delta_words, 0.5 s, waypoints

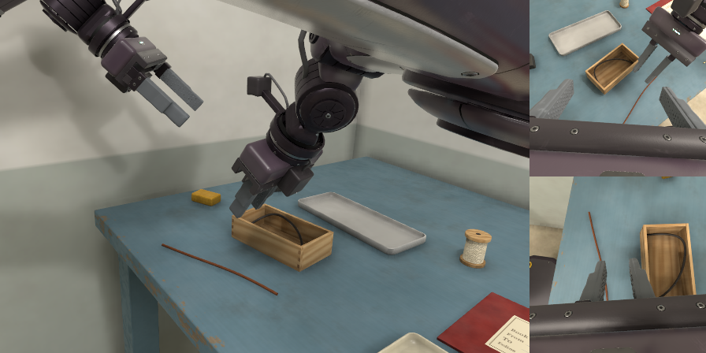R -12 243 583, -40 82 41, 66 -5 75, 28. L -109 124 651, 75 67 -2, -3 0 -100, 110. Camera 345, 2 33 94, 100 -5 0

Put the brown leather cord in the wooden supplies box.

R left 22 down 25 near 25 tipnear 3 ccw 10 tipleft 1 open 1 L away 1
